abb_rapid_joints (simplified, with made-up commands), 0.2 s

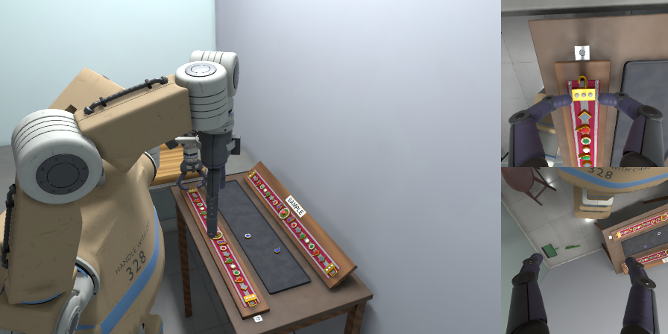R joints 170 1 -146 75 51 99 174, 280 -96 540, 0 0 -100, 0 100 0, 126, tips 0 -74 146, 0 74 147. L joints 85 102 -120 60 -59 18 -103, 69 742 30, 0 0 -100, 90 43 0, 35, tips 0 27 128, 0 -25 129. Torso joints 522. Base. Camera 357 -689 947, -3 87 -49, 100 4 2
T_ROB_R: MoveAbsJ [169.6,1.2,-146.4,75.3,51.1,99.3,173.6], v10, fine, tool0;
T_ROB_R: g_MoveTo 126.1;
T_ROB_R: Set_thumb [0.0,-74.4,146.1];
T_ROB_R: Set_index [0.0,73.7,146.7];
T_ROB_L: MoveAbsJ [85.4,102.3,-120.4,59.6,-58.6,18.2,-102.6], v10, fine, tool0;
T_ROB_L: g_MoveTo 35.5;
T_ROB_L: Set_thumb [0.0,27.1,128.3];
T_ROB_L: Set_index [0.0,-25.0,128.6];
Set_torso [522.0];
Set_base [0.0,0.0,0.0];

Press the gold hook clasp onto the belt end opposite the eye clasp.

T_ROB_R: MoveAbsJ [169.7,1.3,-146.7,75.5,51.4,99.2,173.6], v20, fine, tool0;
T_ROB_L: MoveAbsJ [81.3,106.4,-103.3,61.9,-71.1,12.7,-107.3], v400, fine, tool0;
T_ROB_L: g_MoveTo 44.9;
T_ROB_L: Set_thumb [0.0,30.6,128.5];
T_ROB_L: Set_index [0.0,-30.5,129.9];
Set_base [0.0,0.1,0.0];
